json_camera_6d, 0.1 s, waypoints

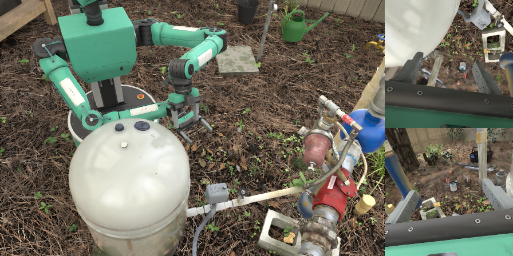R 35 33 1407, 64 64 -43, -77 47 -44, 110. L -23 -29 1213, 8 89 45, 80 -33 50, 85. Camera 1731, 4 -66 -75
{"right": {"position": [0.035, 0.033, 1.407], "rotation": [0.076, -0.613, -0.786, -0.765, 0.470, -0.440], "gripper": 0.110}, "left": {"position": [-0.023, -0.029, 1.213], "rotation": [-0.596, -0.319, 0.737, 0.799, -0.329, 0.503], "gripper": 0.085}}

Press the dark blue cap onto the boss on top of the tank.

{"right": {"position": [0.035, 0.033, 1.407], "rotation": [0.077, -0.612, -0.787, -0.759, 0.476, -0.444], "gripper": 0.110}, "left": {"position": [-0.092, -0.059, 1.191], "rotation": [-0.431, -0.294, 0.853, 0.902, -0.155, 0.402], "gripper": 0.085}}
